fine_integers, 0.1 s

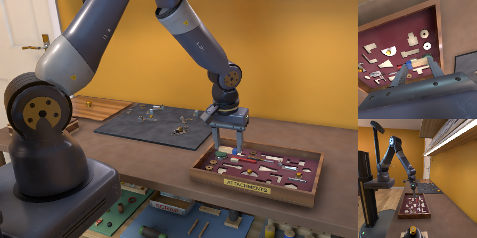R 460 -253 66, 15 0 -99, 0 100 0, 55. Base. Camera -373 -537 515, 82 43 -38, 44 -89 -6
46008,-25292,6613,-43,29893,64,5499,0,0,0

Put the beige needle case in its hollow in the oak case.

44733,-26824,6300,153,29897,67,4813,2,-3,-1
